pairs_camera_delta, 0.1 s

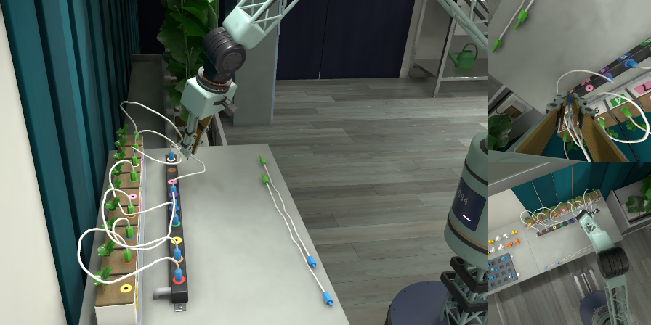R -158 -44 1370, -32 67 66, -62 38 -69, 13. Base. Camera 1583, 4 -87 -49

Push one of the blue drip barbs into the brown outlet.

position x=-19 y=+8 z=+13 rotation rx=+4.5 ry=-2.5 rz=+4.7 grip=-13 | base forward=+0 left=+0 turn_left=+0.0
